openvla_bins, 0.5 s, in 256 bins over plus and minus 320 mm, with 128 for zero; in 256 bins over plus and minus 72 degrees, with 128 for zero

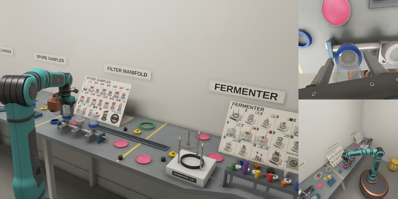R -520 92 1618, -3 94 33, 93 15 -33, 70. Base. Camera 745, 3 -94 -33

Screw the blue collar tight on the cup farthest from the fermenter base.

128 128 128 128 133 130 113 128 128 128
